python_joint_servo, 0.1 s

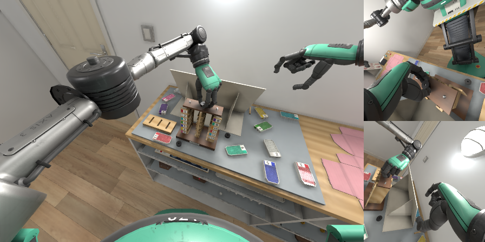R joints 96 93 -81 109 121 -50 -31, 470 -339 340, 28 22 -94, 72 60 35, 41, tips 15 9 117, 15 86 118, 6 44 75, -10 40 66, -22 39 59. L joints 93 -10 -84 28 121 -104 -103, 483 -85 230, 0 0 -100, 84 54 0, 19, tips 15 -31 124, 24 -63 125, 6 -66 126, -10 -42 56, -22 -41 51. Torso joints 334. Base. Head 0 45. Camera 101 1 540, 67 0 -74, 0 -100 0
right.servo_j([1.681, 1.631, -1.407, 1.896, 2.104, -0.877, -0.547])
right.gripper.move(0.041)
right.move_thumb(0.015, 0.009, 0.117)
right.move_index(0.015, 0.086, 0.118)
right.move_middle(0.006, 0.044, 0.075)
right.move_ring(-0.010, 0.040, 0.066)
right.move_little(-0.022, 0.039, 0.059)
left.servo_j([1.620, -0.182, -1.472, 0.493, 2.112, -1.808, -1.800])
left.gripper.move(0.019)
left.move_thumb(0.015, -0.031, 0.124)
left.move_index(0.024, -0.063, 0.125)
left.move_middle(0.006, -0.066, 0.126)
left.move_ring(-0.010, -0.042, 0.056)
left.move_little(-0.022, -0.041, 0.051)
torso.move(0.334)
base.move(0.000, 0.000, 0.000)
head.move(0.001, 0.785)

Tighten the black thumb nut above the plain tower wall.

right.move_thumb(0.015, 0.008, 0.117)
right.move_little(-0.021, 0.040, 0.058)
left.servo_j([1.621, -0.181, -1.472, 0.497, 2.112, -1.807, -1.797])
left.gripper.move(0.004)
left.move_thumb(0.014, -0.039, 0.122)
left.move_index(0.023, -0.059, 0.124)
left.move_middle(0.006, -0.061, 0.124)
left.move_little(-0.022, -0.042, 0.051)
